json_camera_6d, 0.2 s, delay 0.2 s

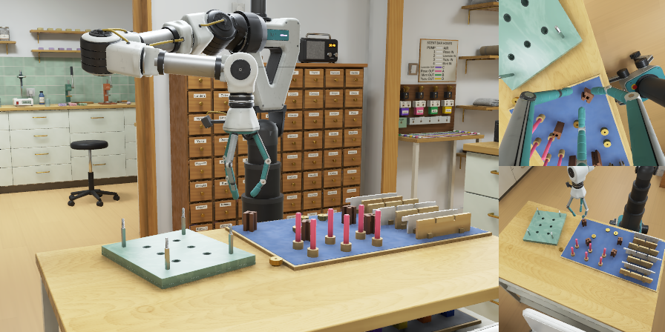R -20 63 1352, 0 99 16, 42 -14 90, 44, tips 0 -28 200, 25 14 200, -25 14 200. Base. Camera 1145, 0 -99 -16
{"arm": {"position": [-0.020, 0.063, 1.352], "rotation": [-0.907, -0.070, 0.415, 0.420, -0.144, 0.896], "gripper": 0.044, "thumb": [0.000, -0.028, 0.200], "index": [0.025, 0.014, 0.200], "middle": [-0.025, 0.014, 0.200]}, "base": [0.000, 0.000, 0.000]}

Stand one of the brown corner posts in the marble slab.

{"arm": {"position": [-0.010, 0.096, 1.365], "rotation": [-0.908, -0.064, 0.413, 0.418, -0.143, 0.897], "gripper": 0.044, "thumb": [0.000, -0.029, 0.200], "index": [0.025, 0.014, 0.200], "middle": [-0.025, 0.014, 0.200]}, "base": [0.000, 0.000, 0.000]}
